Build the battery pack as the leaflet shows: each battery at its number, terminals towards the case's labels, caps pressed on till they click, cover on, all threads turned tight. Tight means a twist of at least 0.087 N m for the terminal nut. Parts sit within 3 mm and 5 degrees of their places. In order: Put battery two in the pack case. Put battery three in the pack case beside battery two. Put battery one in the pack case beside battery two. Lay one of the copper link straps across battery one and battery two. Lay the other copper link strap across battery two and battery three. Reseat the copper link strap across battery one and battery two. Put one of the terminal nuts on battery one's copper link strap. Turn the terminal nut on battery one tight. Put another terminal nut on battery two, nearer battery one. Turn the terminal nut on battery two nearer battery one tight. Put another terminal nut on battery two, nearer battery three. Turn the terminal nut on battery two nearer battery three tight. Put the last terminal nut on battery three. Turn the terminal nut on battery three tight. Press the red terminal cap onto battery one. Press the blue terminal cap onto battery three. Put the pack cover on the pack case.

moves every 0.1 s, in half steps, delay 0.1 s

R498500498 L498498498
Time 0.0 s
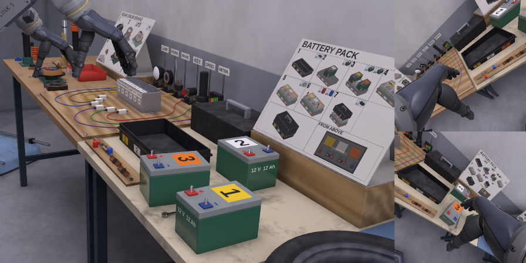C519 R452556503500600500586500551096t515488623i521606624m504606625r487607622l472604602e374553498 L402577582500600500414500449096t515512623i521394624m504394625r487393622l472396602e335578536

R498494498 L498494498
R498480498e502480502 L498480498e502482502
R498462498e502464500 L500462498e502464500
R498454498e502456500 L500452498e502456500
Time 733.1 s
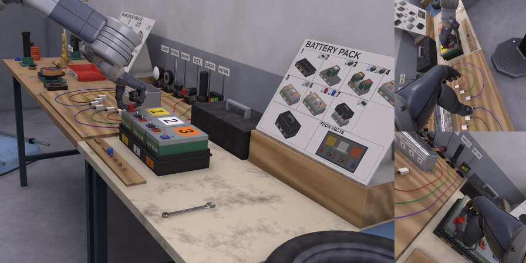C519 R454608603506600503578493562007t518531607i518560609m507545563r490543556l478542550e456542511 L401571657481597518430474566085t515503624i521403625m504403625r488402622l473406607e320532666

R498500498t499492499i499509499m500499505r500498504l500499503
Rt499496499m500499506r500499503
Ri499505499m500500506r500498507l501498506
Rm500500506r500500504l501499503
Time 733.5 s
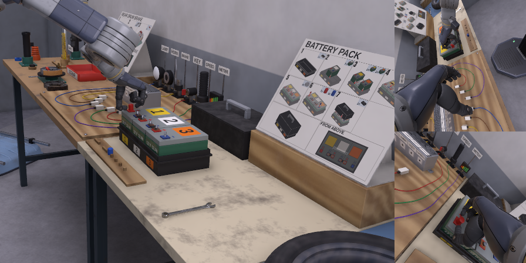C519 R454608603506600503578493562017t517524607i517568608m507544568r490542559l478541553e456542511 L401571657481597518430474566085t515503624i521403625m504403625r488402622l473406607e320532666

Rm500500505r500500504l500500502
R498496498t500501500m499499505r500499504l500500504
R499484496499500504500i500499500
R498470488497502508500m500500501r500500502l501499503
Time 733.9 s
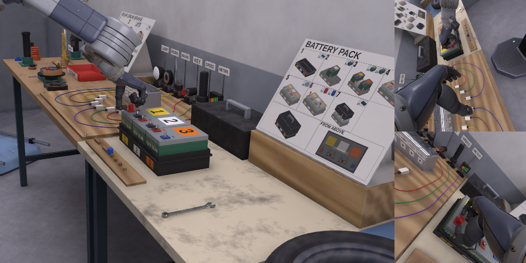C519 R454608603505600503578494562016t517525607i517569608m506544574r490541565l478540558e456542511 L401571657481597518430474566085t515503624i521403625m504403625r488402622l473406607e320532666

R490468462495506507500r500500501e509482479
R482476436497512506500e505490458
R475488415499518504500e494504440
R472496402500520502500e485510431
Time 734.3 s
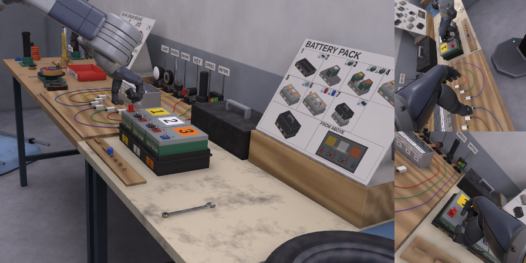C519 R452602593501600501582499557015t517526607i517568608m506544574r490540566l479539560e458539506 L401572657481597518430474566085t515503624i521403625m504403625r488402622l473406607e320532666

R472504400498522502500e479510430
R473514404498522502500e476510435
R476538421500522500500e474516451
R481560442500522500500
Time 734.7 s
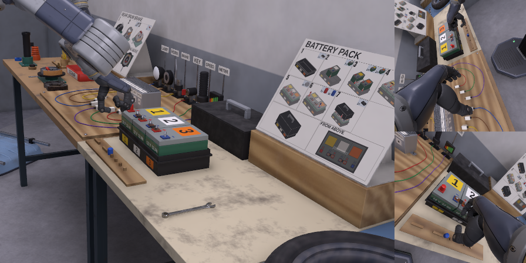C519 R446604572500600501591500542015t517526607i517568608m506544574r490540566l479539560e454541490 L401571656481597518430474566085t515503624i521403625m504403625r488402622l473406607e320532666

R489572468498518500500
R496572487498514500500
R498556498500510500500
R498538500500506500500
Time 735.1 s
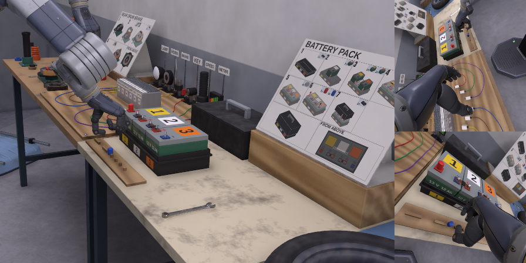C519 R444619566500600500595500530015t517526607i517568608m506544574r490540566l479539560e448548487 L401571657481597518430474566085t515503624i521403625m504403625r488402622l473406607e320532666

R498518500
R498504498
hold
hold
R498512498e503500507
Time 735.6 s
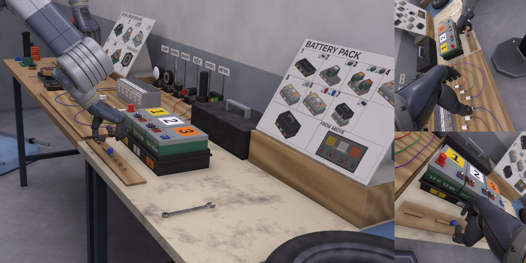C519 R444623566500600500596500529015t517526607i517568608m506544574r490540566l479539560e446551487 L401571657481597518430474566085t515503624i521403625m504403625r488402622l473406607e320532666

R498526498
R498530498
R498528500
R500524498500502500500
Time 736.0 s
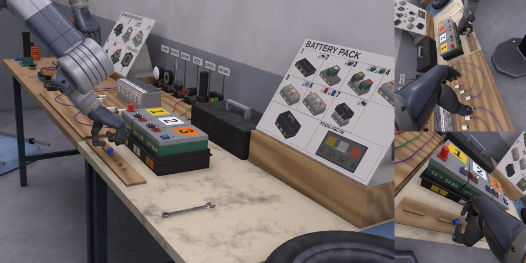C519 R444627566500600500596500529015t517526607i517568608m506544574r490540566l479539560e445551488 L401571657481597518430474566085t515503624i521403625m504403625r488402622l473406607e320532666

R498518498
R498510498500500500500
hold
hold
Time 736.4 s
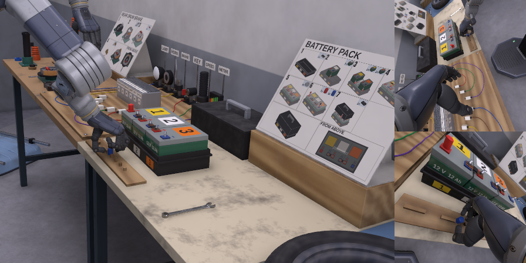C519 R444632566500600500596500528015t517526607i517568608m506544574r490540566l479539560e444553489 L401571657481597518430474566085t515503624i521403625m504403625r488402622l473406607e320532666

hold
R500500500t501505500i501495500
hold
Ri501495500
Ri500495500
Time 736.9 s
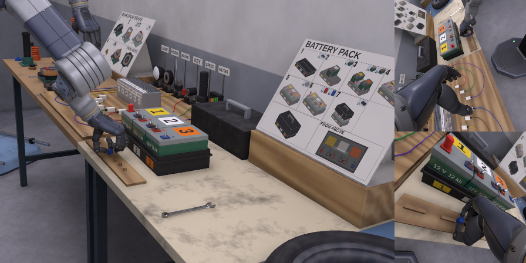C519 R444632567500600500596500528009t518530607i518564608m506544574r490540566l479539560e444553489 L401571657481597518430474566085t515503624i521403625m504403625r488402622l473406607e320532666

Rt500501500i500495500
Rt500502500i500495500
R498492498t500503500i501495500
R498482498t500502498i500497498
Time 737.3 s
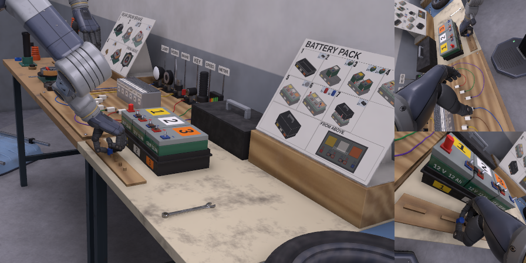C519 R444632567500600500596500528005t518531607i518559608m507544574r490540566l479539560e444553489 L401571657481597518430474566085t515503624i521403625m504403625r488402622l473406607e320532666

R500470498t501509495i502491494m500500497r500500497l500501498
R500458500500498500500t502516491i503486490l501500497
R498440500t502517491i503485490m500500497r500500497e517476495
R500422498500496500500i503484491m500500497r500500497l501500497e522468491
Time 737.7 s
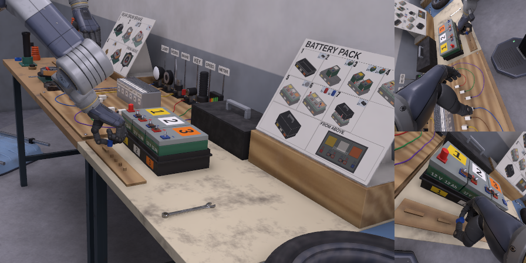C519 R444624567500600500596500529003t518533606i519558608m507544572r490540564l479539557e445551488 L401571657481597518430474566085t515503624i521403625m504403625r488402622l473406607e320532666

R509412493500494500500t501512494i502488493m500500497r500500497e523462484
R521412485500494500500m500500497r500500497l500500498
R545432473500492500500t501513493i502486491m500500497r500500497l500500498
R571458461500492500500t501515492i501484490m500500497l500500498
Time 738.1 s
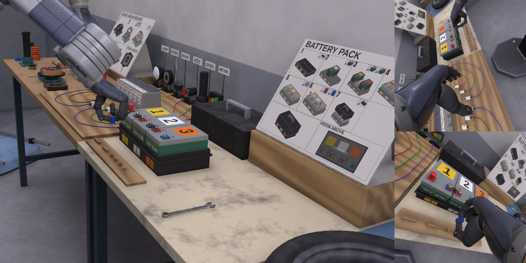C519 R448605565500600500594500533003t519533606i521558608m507544568r490540561l479539555e450543484 L401571657481597518430474566085t515503624i521403625m504403625r488402622l473406607e320532666

R584480455500492500500t501514493i501485491m500500497r500501497l500501498
R587494451500494500500t500509495i502489494m500500497l500501498e497434445
R589498452500494500500t500507496i502491495m500500497l500501498e496436453
R587500451500494500500t500508496i502490494m500501498r499501498e494442461
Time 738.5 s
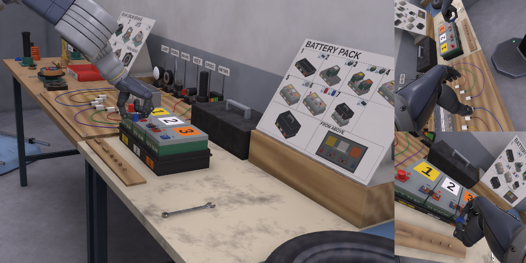C519 R467602555500600500592500538003t518533606i518558608m507544564r491541557l479540552e451529471 L401571656481597518430474566085t515503624i521403625m504403625r488402622l473406607e320532666

R580498456500494500500l500501499e497450471
R569498463502494500500t500510495i502488493r499501499e499458484
R549502474t501512494i503486492r500502499
R527506482500498498500t501510495i503488493l500501500
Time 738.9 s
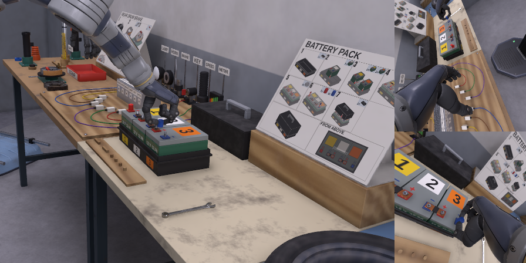C519 R484602547500600500591500543004t518533606i518558608m507545563r490542556l478541551e450517464 L401571656481597518430474566085t515503624i521403625m504403625r488402622l473406607e320532666

R510506491t501512494i503486492
Rt500508496i501490494
Rt500507496
R498498500
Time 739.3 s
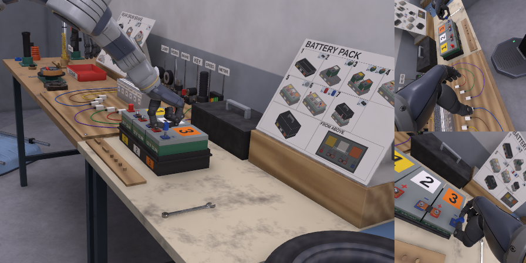C519 R486603545500600500590500543004t518533607i518558608m507545563r490543556l478542551e450516463 L401571656481597518430474566085t515503624i521403625m504403625r488402622l473406607e320532666

hold
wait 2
R498498502
hold
hold
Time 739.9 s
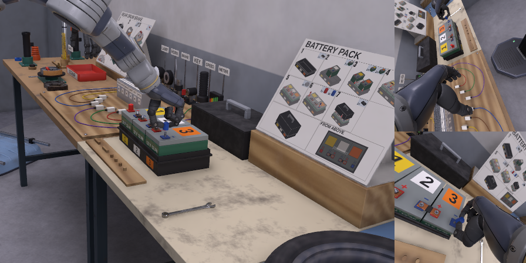C519 R486603545500600500590500543004t518533607i518558608m507545563r490543556l478542551e450516464 L401571656481597518430474566085t515503624i521403625m504403625r488402622l473406607e320532666

hold
R498504500495500495500
R498508500492500489500
R498512500493500491500
